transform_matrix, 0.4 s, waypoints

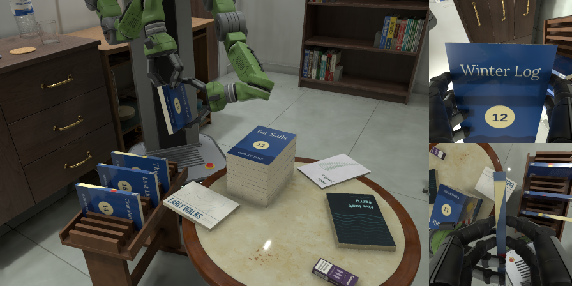R 474 -81 791, 33 8 -94, -42 -88 -23, 7, tips 18 -11 146, 18 12 146, -18 12 146, -18 -11 146. L 446 -43 715, -43 -87 -23, 34 8 -94, 126, tips 19 77 145, 18 -77 144, -18 -77 144, -18 77 145. Base. Camera 1478 -254 1150, -83 26 -49, 31 95 -4
right matrix: 0.845 -0.423 0.327 0.474 -0.472 -0.878 0.084 -0.081 0.252 -0.226 -0.941 0.791; gripper: 0.007; thumb: 0.018 -0.011 0.146; index: 0.018 0.012 0.146; middle: -0.018 0.012 0.146; ring: -0.018 -0.011 0.146
left matrix: -0.839 0.335 -0.429 0.446 0.478 0.079 -0.875 -0.043 -0.259 -0.939 -0.227 0.715; gripper: 0.126; thumb: 0.019 0.077 0.145; index: 0.018 -0.077 0.144; middle: -0.018 -0.077 0.144; ring: -0.018 0.077 0.145
base: 0.000 0.000 0.000

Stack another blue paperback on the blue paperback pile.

right matrix: 0.845 -0.423 0.328 0.473 -0.472 -0.877 0.085 -0.081 0.252 -0.227 -0.941 0.792; gripper: 0.000; thumb: 0.018 0.012 0.133; index: 0.018 -0.021 0.126; middle: -0.018 -0.022 0.125; ring: -0.018 0.020 0.126
left matrix: -0.840 0.334 -0.428 0.446 0.477 0.079 -0.875 -0.043 -0.259 -0.939 -0.226 0.715; gripper: 0.119; thumb: 0.019 0.055 0.150; index: 0.018 -0.040 0.151; middle: -0.018 -0.031 0.151; ring: -0.018 0.040 0.152
